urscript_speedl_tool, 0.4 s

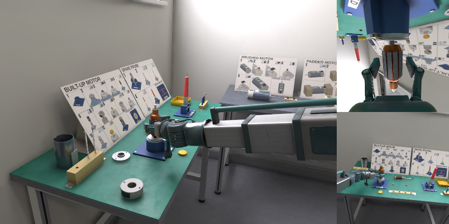R -44 383 876, -38 26 89, -92 0 -39, 66. Base. Camera 500, 1 35 94, 100 -2 0

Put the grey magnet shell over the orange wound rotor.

speedl(in_tool([-0.021, -0.001, -0.067, 0.00, 0.00, 0.00]), a=5)
rq_move(79)
set_base([0.000, 0.000, 0.000])
